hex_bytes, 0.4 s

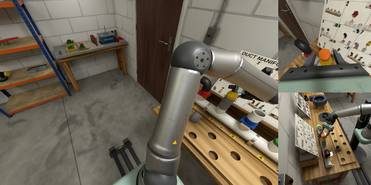R 536 398 461, 27 56 78, 94 0 -33, 59. Base. Camera 646, 0 68 73, 100 0 0

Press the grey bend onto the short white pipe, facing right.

7DC8017877FA7E67F8693800800800
